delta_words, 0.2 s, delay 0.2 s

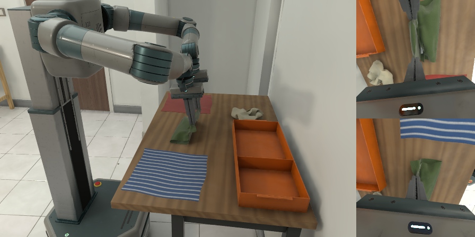R 58 539 1050, 17 98 5, -95 16 26, 2. L 89 533 1184, 16 98 -8, -97 17 15, 2. Base. Camera 625, 0 45 89, 100 1 0

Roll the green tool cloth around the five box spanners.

R left 4 up 4 away 1 tipaway 0 close 2 L left 4 up 5 tipright 1 close 2 B500500500
